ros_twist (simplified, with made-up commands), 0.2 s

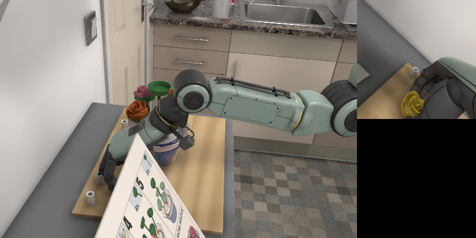R 647 283 43, 0 0 -100, 93 38 0, 46, tips 20 21 149, 31 86 150, 8 87 150, -13 49 80. Camera 359 838 603, 27 -81 -52, -94 -34 5

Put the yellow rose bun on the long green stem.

twist: {linear: {x: 0.000, y: 0.000, z: 0.000}, angular: {x: 0.00, y: 0.00, z: 0.00}}
gripper: {position: 0.032}
thumb: {thumb_x: 0.000, thumb_y: 0.016, thumb_z: -0.002}
index: {index_x: -0.002, index_y: -0.003, index_z: -0.002}
middle: {middle_x: 0.000, middle_y: 0.012, middle_z: -0.001}
ring: {ring_x: 0.000, ring_y: 0.000, ring_z: -0.011}
